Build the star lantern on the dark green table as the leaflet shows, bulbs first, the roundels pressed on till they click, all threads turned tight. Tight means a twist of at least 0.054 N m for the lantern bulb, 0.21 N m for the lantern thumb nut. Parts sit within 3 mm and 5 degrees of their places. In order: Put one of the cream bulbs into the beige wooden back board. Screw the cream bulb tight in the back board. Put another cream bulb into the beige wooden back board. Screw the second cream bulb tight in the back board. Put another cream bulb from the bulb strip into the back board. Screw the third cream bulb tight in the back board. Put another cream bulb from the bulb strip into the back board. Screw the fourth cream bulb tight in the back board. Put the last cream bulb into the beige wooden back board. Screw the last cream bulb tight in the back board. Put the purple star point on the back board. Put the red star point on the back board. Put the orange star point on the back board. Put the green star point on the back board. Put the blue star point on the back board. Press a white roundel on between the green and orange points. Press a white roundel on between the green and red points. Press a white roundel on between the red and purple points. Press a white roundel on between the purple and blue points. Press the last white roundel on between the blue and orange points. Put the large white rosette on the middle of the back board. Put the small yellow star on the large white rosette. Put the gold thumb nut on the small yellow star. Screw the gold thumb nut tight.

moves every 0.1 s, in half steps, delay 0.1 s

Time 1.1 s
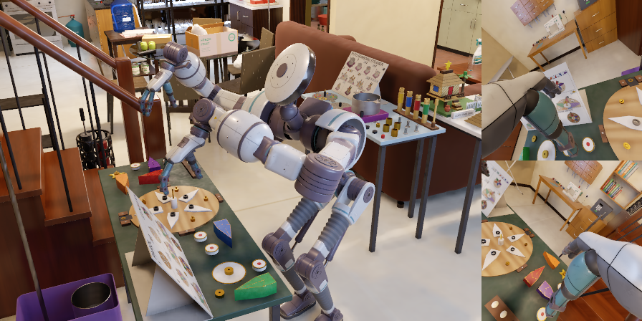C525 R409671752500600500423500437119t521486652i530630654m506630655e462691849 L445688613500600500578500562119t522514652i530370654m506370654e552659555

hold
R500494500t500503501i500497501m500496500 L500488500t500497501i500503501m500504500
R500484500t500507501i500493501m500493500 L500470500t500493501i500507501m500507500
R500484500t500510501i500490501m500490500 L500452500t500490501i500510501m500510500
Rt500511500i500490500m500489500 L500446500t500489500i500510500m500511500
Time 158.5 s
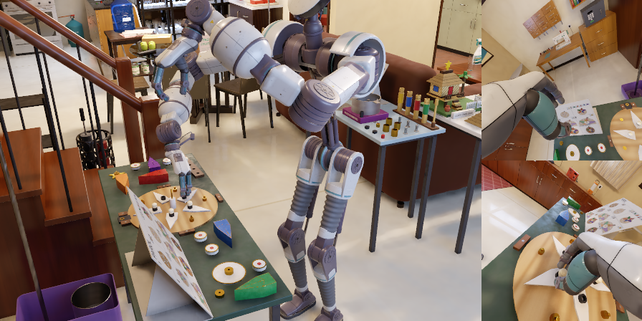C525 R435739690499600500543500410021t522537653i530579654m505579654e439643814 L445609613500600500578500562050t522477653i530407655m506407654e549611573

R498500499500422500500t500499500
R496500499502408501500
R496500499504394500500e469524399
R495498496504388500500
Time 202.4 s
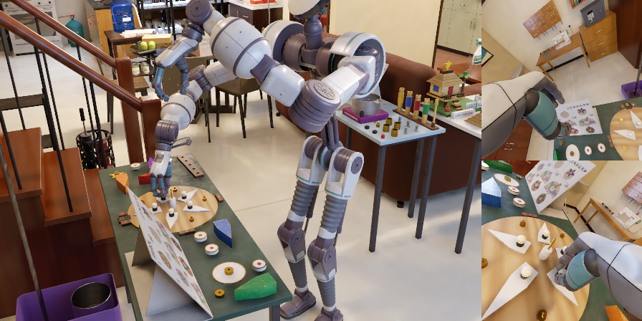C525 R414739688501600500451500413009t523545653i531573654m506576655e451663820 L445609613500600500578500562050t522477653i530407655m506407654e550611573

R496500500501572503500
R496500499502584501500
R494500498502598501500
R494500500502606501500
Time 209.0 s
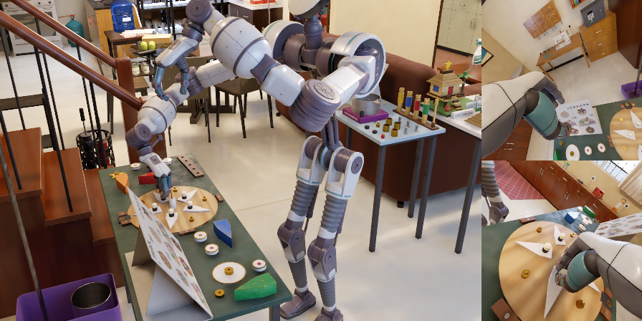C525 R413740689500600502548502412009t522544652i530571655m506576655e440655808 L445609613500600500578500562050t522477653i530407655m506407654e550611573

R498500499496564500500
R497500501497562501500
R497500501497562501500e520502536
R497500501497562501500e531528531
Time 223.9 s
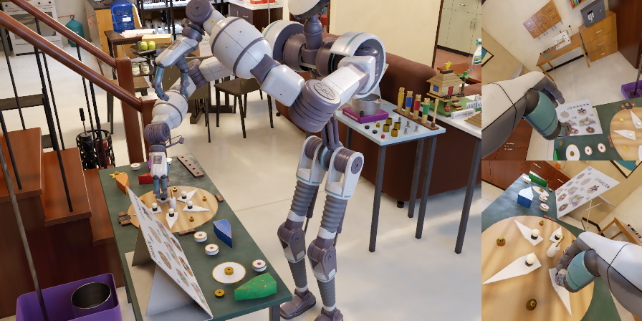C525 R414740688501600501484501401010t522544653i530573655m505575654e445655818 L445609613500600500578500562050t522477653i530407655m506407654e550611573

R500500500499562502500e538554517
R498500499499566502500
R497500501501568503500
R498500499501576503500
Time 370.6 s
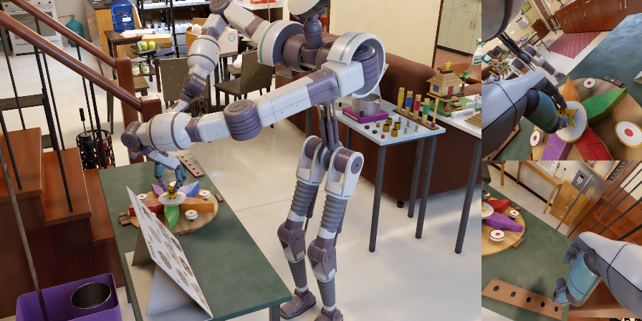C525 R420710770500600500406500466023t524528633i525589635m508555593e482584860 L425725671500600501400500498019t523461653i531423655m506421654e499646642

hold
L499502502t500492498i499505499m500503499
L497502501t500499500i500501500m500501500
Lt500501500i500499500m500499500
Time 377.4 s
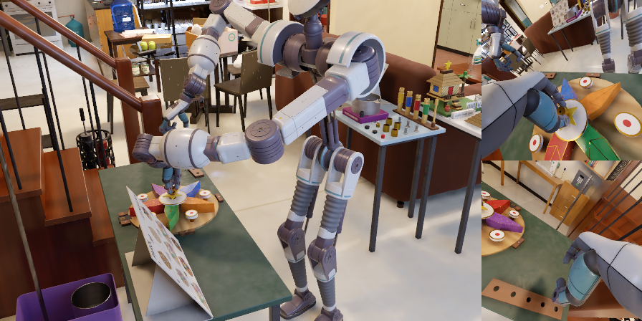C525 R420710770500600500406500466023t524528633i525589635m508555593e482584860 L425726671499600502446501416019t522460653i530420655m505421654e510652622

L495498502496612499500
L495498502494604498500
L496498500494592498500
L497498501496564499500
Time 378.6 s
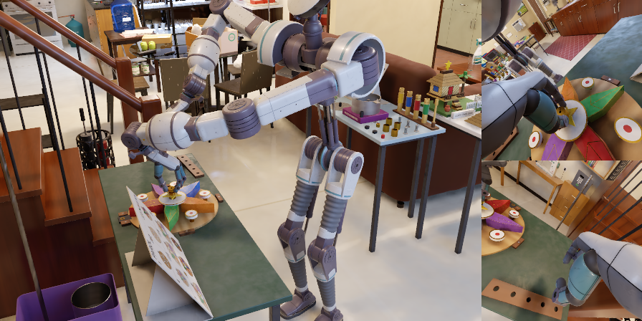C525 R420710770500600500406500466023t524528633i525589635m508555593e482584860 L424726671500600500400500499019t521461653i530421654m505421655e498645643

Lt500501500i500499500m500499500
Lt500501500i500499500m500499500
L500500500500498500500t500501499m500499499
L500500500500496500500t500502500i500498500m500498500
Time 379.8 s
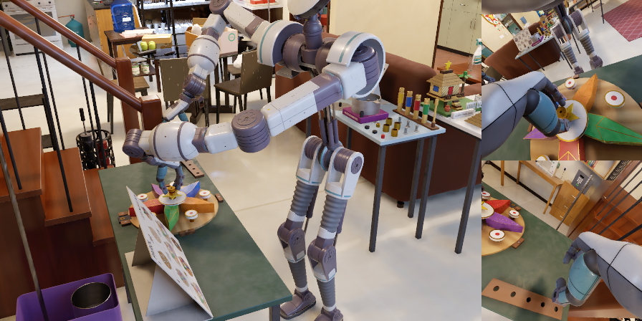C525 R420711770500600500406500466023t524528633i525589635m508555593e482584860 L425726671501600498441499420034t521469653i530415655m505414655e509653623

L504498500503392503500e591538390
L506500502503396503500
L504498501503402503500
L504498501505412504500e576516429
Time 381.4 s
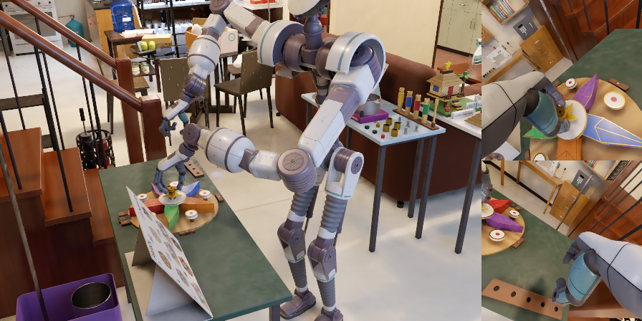C525 R420710770500600500406500466023t524528633i525589635m508555593e482584860 L426726672500600502595499533034t521469653i530415655m505414655e540679605

L494498504496406500500e451534590
L497502503494424498500
L497498501494448500500
L501502503496472499500
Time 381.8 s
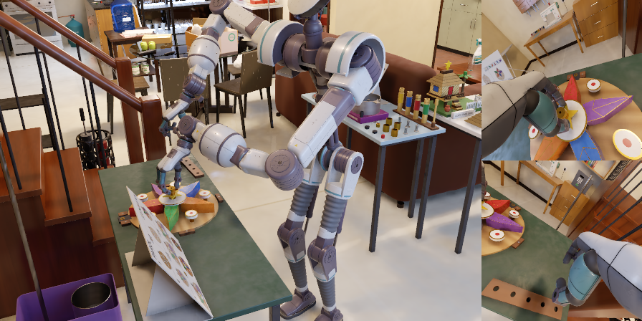C525 R419710770500600500406500466023t524528633i525589635m508555593e482584861 L425725673500600502562499578034t521469653i530415655m505414655e532685621

L500500500496488499500
hold
L500500500
hold
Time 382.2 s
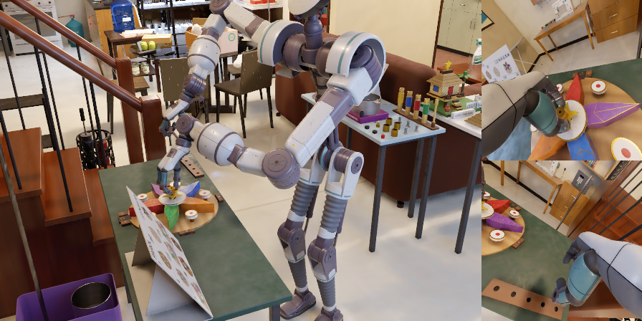C525 R420710770500600500406500466023t524528633i525589635m508555593e482584861 L425725673500600500558500582034t521469653i530415655m505414655e531686623

Lt500499500i500503500m500503500
Lt500495500i500506500m500506500
L500500500500502500500i500506500
Lt500496500i500502500m500506500
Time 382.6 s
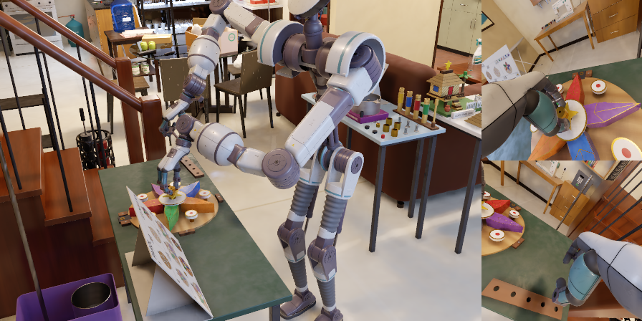C525 R420710770500600500406500466023t524528633i525589635m508555593e482584861 L425725673500600500558500581026t522465653i530418655m505419655e531686623

L500500500500502500500t500496500m501501499
L500500500500504500500t500496500
L502500501500506500500t500496500
L502498501500516500500t500498499i500504499m500503499
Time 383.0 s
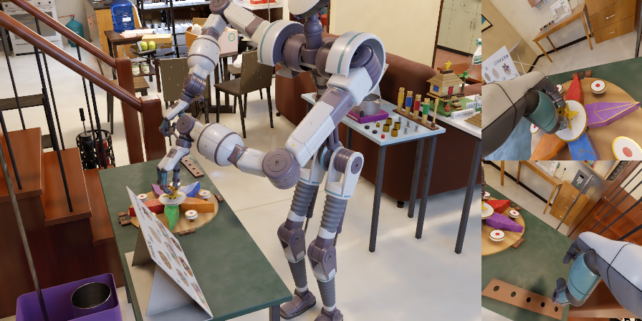C525 R420710770500600500406500466023t524528633i525589635m508555593e482584861 L425725673500600500561500580023t522462653i530418655m506419655e531685622

L500500500500530500500t500494498i500508498m500506499e512486464
L500500500502552501500t500489497i500512497m500508498
L504500501502572501500t501488496
L504500500502592501500t501487496e545460414
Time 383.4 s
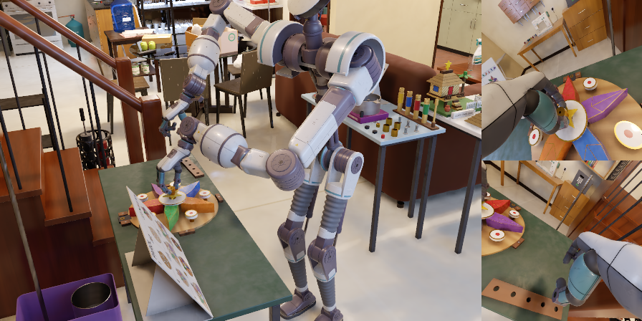C525 R420710770500600500406500466023t524528633i525589635m508555593e482584860 L425726673500600499585500553019t522461653i530422654m505421654e536682612

L505500498503604499500
L505500498504600500500e535444423
L503500497504592500500t500488497
L503500497504584500500
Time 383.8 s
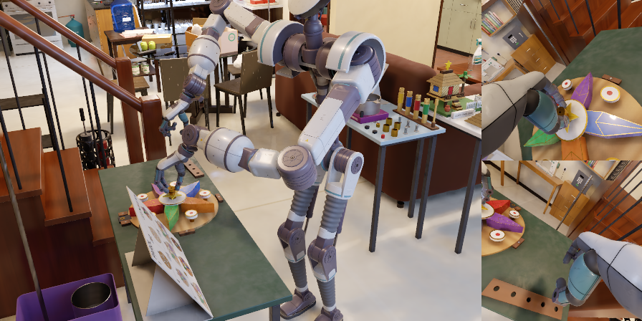C525 R420710770500600500406500466023t524528633i525589635m508555593e482584861 L426726673500600498599499483019t523461653i530422655m505421654e542670597

L503500497504574500500e492438465
L502500494505568498500
L500500494503566497500
L500500496503566499500
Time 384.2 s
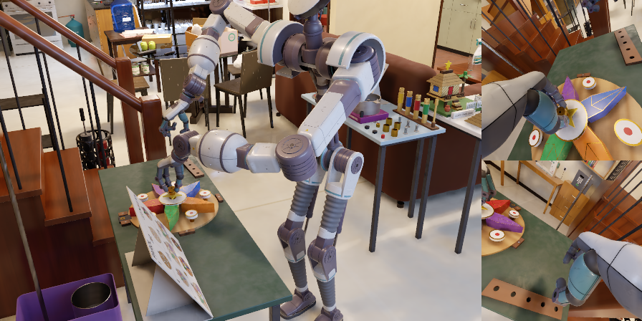C525 R420710770500600500406500466023t524528633i525589635m508555593e482584861 L426726672500600499576499435019t523461653i530422655m505421654e539659592

L500500496503566499500
L500500496503566499500
L497500497501570498500e457498539
L497500497501578498500
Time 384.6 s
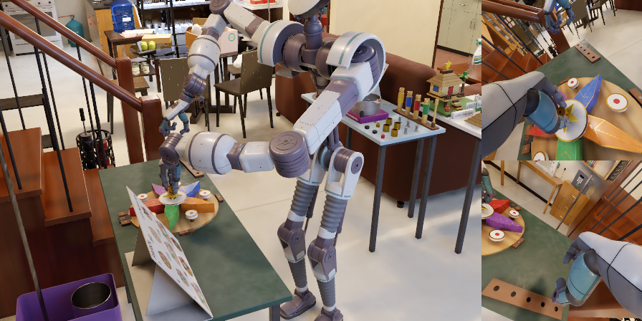C525 R420710770500600500406500466023t524528633i525589635m508555593e482584861 L426726671499600499536500407019t523461653i530422655m505421654e533658597

L497500497501586498500
L497500497499596497500e418480582
L494500498499604497500e406462596
L494500500499606497500t498489496e403452608
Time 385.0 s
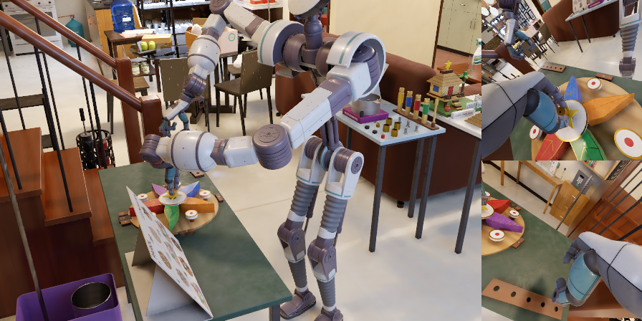C525 R420710770500600500406500466023t524528633i525589635m508555593e482584861 L426726671498600501468500405019t523461653i530422655m505421655e517655613

L494498500497608497500
L494498500496610499500e421458617
L495498502496610499500
L497498503496602499500
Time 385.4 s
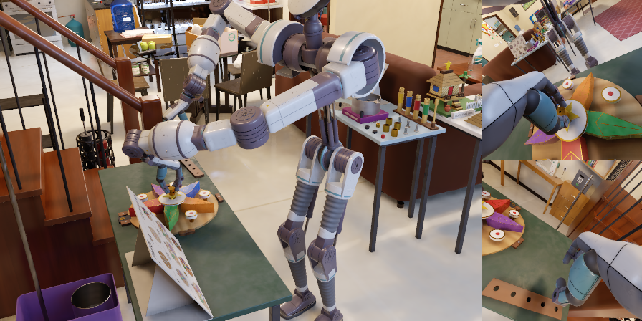C525 R420710770500600500406500466023t524528633i525589635m508555593e481584860 L425726670499600502410500457019t522461652i530422655m505421655e502647635

L497498503494588498500
L499498504494556498500
L499498502496522500500
Lt499489498i499507498m501505498
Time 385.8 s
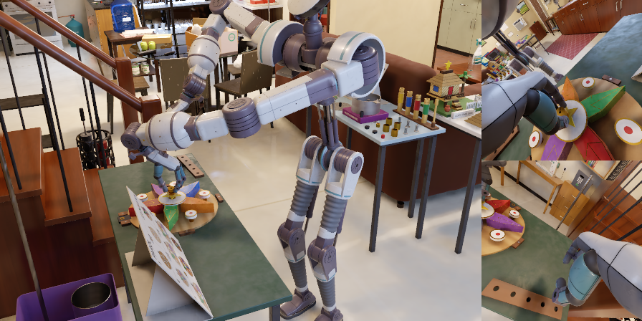C525 R420710770500600500406500466023t524528633i525589635m508555593e482584860 L424726671500600500400500499019t522461652i530422655m505422654e498644643

Lt499492499i499505499m501504499
Lt499493499i499504499m501503499
L499498502t500497499i500502500m500502500
Lt500500499i501500500m499500500
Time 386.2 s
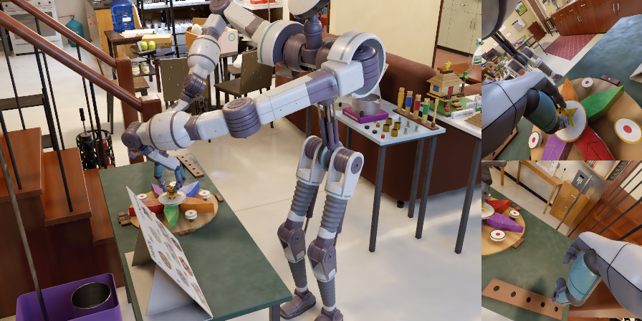C525 R420710770500600500406500466023t524528633i525589635m508555593e482584861 L424726671500600500400500499020t521462653i530422655m506421655e498644643

hold
Lt500501499i500499499m500499499
L500498500500498500500
L500500500500494500500t500502500i499498500m501497500
L500500500500484500500t500504500i500496500m500495500
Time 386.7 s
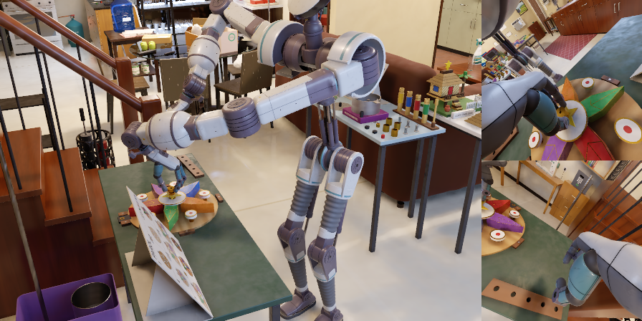C525 R420710770500600500406500466023t524528633i525589635m508555593e482584861 L424725671500600499400500497024t522464652i530420654m505419655e498644643

L500500500501472498500i500495500m500495500
L503500499500450500500t500502500m500498500
L503502497500426500500m500499500e524518449
L504502495502408501500t500501501
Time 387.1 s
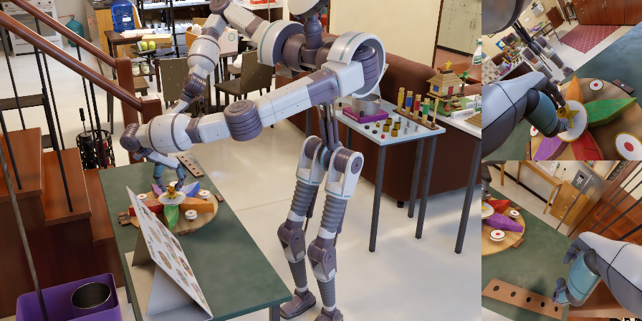C525 R420711770500600500406500466023t524528633i525589635m508555593e482584861 L425726671500600499408500462032t521467652i530415654m505415655e501647638

L503500497502396501500
L505500498502390501500t500502501e573538387
L507500498504390501500i499500500
L505498498503392503500e592534388
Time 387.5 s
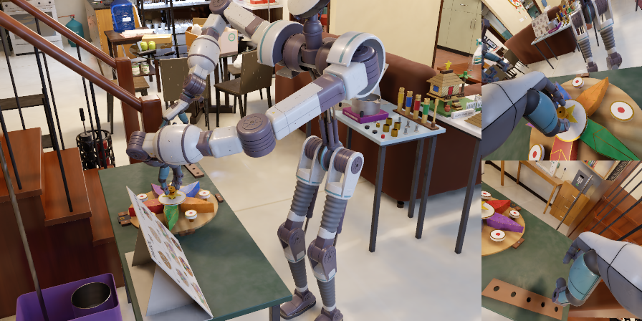C525 R420710770500600500406500466023t524528633i525589635m508555593e482584861 L425726671501600498462498408034t521469653i530415654m505415655e514654616

L506502502504396501500
L504498501503406503500
L505502504503416503500e570510431
L503498503503422503500
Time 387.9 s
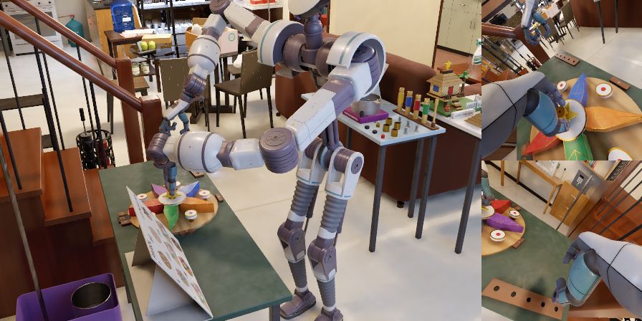C525 R420710770500600500406500466023t524528633i525589635m508555593e482584861 L426726671501600498531498405034t521469653i529415654m505415655e530658599

L501498503503428503500
L501500503503432503500e542510469
L503502503501434503500
L503502503499436502500
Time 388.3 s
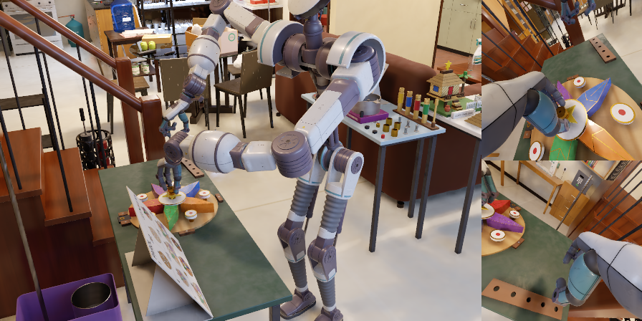C525 R420710770500600500406500466023t524528633i525589635m508555593e482584861 L426726672501600500574499433034t521469653i529415654m505415655e538659592

L501500503499434504500
L501502503499432502500
L500500504499430502500
L498498506497422503500
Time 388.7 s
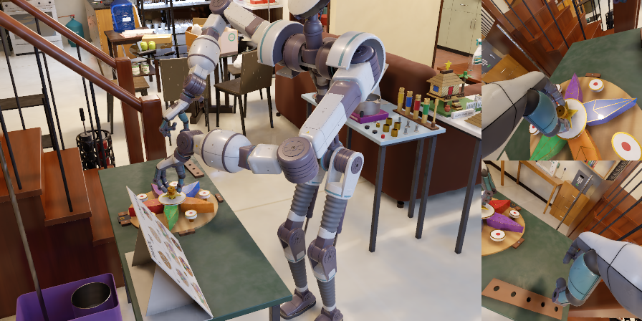C525 R420710770500600500406500466023t524528633i525589635m508555593e482584861 L426726672501600501597499477034t521469653i529415654m505415655e542665594

L498500506497412503500
L496502505497402501500e472556566
L495500502496396500500
L495500502496402500500
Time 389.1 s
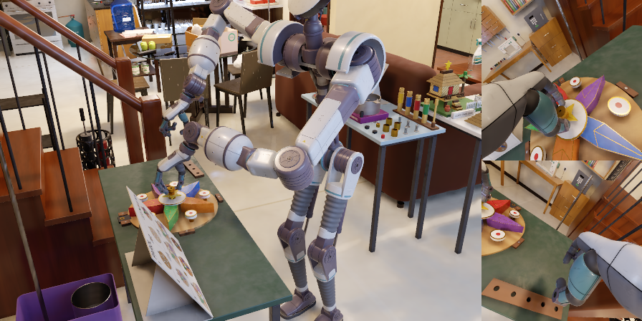C525 R420710770500600500406500466023t524528633i525589635m508555593e482584860 L425726672500600502589499545034t521469653i529415654m505415655e537677607

L499500504496416500500e453532585
L499500504494442500500
L499498502494468498500
L500500500496484499500
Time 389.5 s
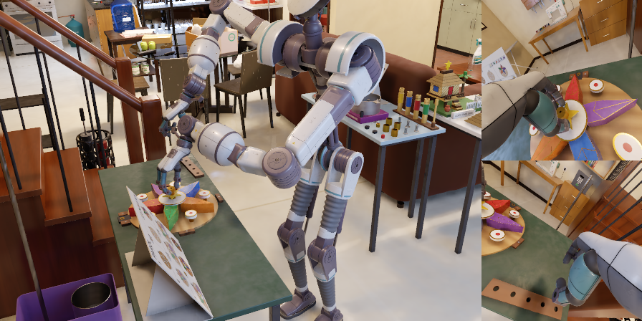C525 R419710770500600500406500466023t524528633i525589635m508555593e482584861 L425725673500600501560499580034t521469653i529415654m505415655e530682620

hold
hold
hold
L499500502t500497500i500502500m500503500
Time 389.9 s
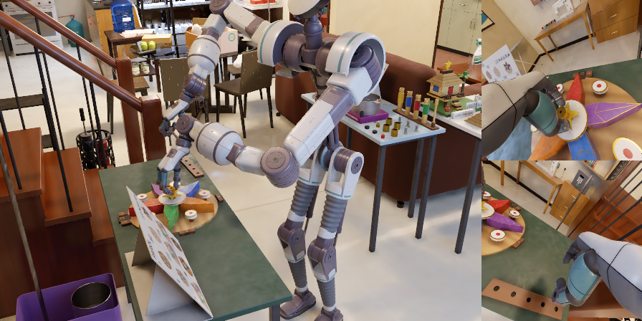C525 R420710770500600500406500466023t524528633i525589635m508555593e482584860 L425725673500600500558500582034t521469653i529415654m505415655e530683621

L499502502500502500500t500495500i500504500m500505500
Lt500495500i500504500m500505500
L500500500500502500500t500495500i500505500m500505500
L500500500500504500500t500496500i500499500m500505500
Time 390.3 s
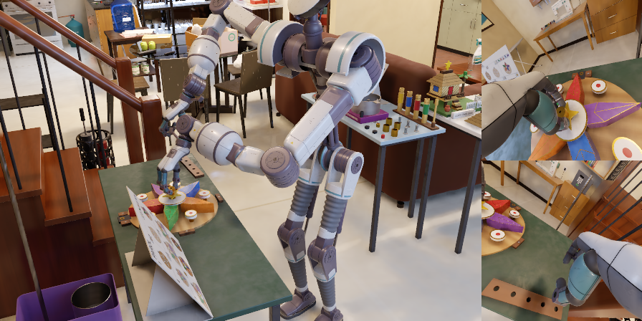C525 R420710770500600500406500466023t524528633i525589635m508555593e482584861 L425726673500600500559500581024t521464653i530418655m505420655e530683621

L500500500500508500500t500496500i500499500m500506500
L502500501500516500500t500497499i500503499m501501499
L502500501500528500500t500493498i500507499m501502498
L502502501500550500500t500495498i500506499e525478448
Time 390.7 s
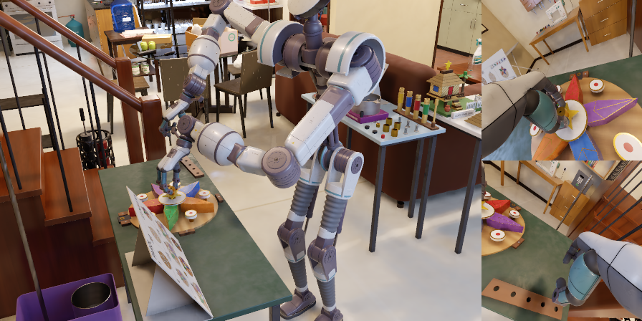C525 R420710770500600500406500466023t524528633i525589635m508555593e482584860 L425726673500600499568501573021t522462653i530418654m506421655e531682617

L503500499503572499500t500494498m500503499
L503500497503592499500t501493498i500506499m500504499e545458414
L505500498503604499500t501491498
L505500498504602501500t500490497i500507498m501504498e535444423
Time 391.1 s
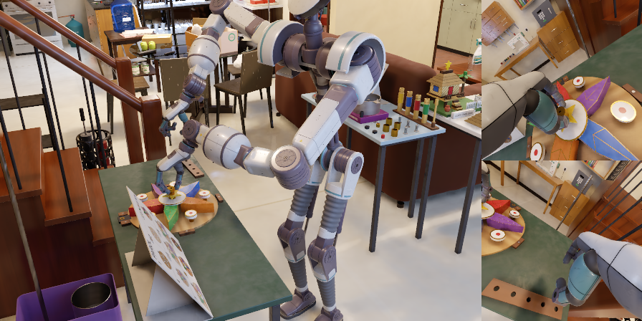C525 R420710770500600500406500466023t524528633i525589635m508555593e482584861 L426726673501600498598500517020t523461653i530419655m505421654e539673601

L503500497506592500500t500489497i500508497m501505498
L503500497505584498500i499509497
L501500498504574500500e491432468
L501498496504566500500i499508498
